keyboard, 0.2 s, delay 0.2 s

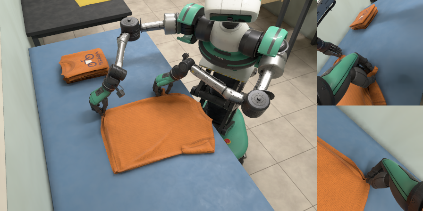R -267 930 823, 0 100 1, -92 0 -38, 0, tips 14 41 125, 21 49 125, 3 48 126, -12 47 122, -28 49 109. L 19 937 970, -1 100 0, 98 1 -22, 16, tips 15 -30 124, 21 -60 125, 4 -62 125, -13 -60 122, -28 -62 110. Base. Camera 1753, 0 73 68, 100 0 0

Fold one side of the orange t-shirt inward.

L> x13 thumb 0 -2 0 index 0 3 0 middle 0 1 0 ring 0 3 0 little 0 4 -1
